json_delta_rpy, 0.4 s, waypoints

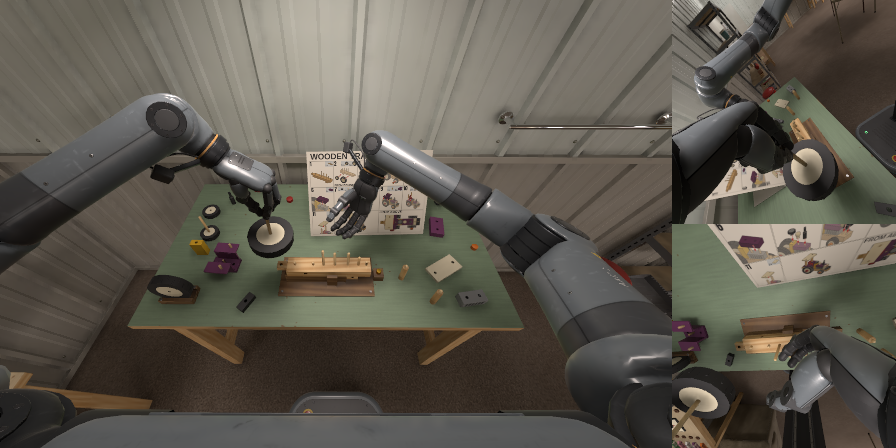R 527 4 1053, -66 68 -31, 22 -22 -95, 50, tips 17 13 124, 27 80 125, 6 80 125, -16 80 121. L 479 161 1150, -2 0 -100, 1 100 0, 0, tips 17 -41 123, 24 -54 125, 6 -50 123, -14 -43 57. Base. Head 0 50. Camera 128 0 1527, 64 0 -77, 0 -100 0

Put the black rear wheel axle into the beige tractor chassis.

{"right": {"position": {"x": 0.5, "y": 82.6, "z": -1.4}, "rotation": {"roll": 13.7, "pitch": 13.1, "yaw": -13.0}, "grip": 0.52, "thumb": {"thumb_x": -0.1, "thumb_y": 0.4, "thumb_z": 0.0}, "index": {"index_x": -0.1, "index_y": 0.2, "index_z": 0.0}, "middle": {"middle_x": 0.0, "middle_y": 0.4, "middle_z": 0.0}, "ring": {"ring_x": -0.3, "ring_y": -0.2, "ring_z": 0.0}}, "left": {"position": {"x": 0.1, "y": 0.0, "z": 0.4}, "thumb": {"thumb_x": 1.2, "thumb_y": -7.5, "thumb_z": -2.4}, "index": {"index_x": -1.0, "index_y": 6.1, "index_z": -2.4}, "middle": {"middle_x": 0.0, "middle_y": 1.4, "middle_z": -0.9}, "ring": {"ring_x": 0.2, "ring_y": 0.8, "ring_z": 0.4}}, "base": {"forward": 0.1, "left": 0.0, "turn_left": 0.0}}
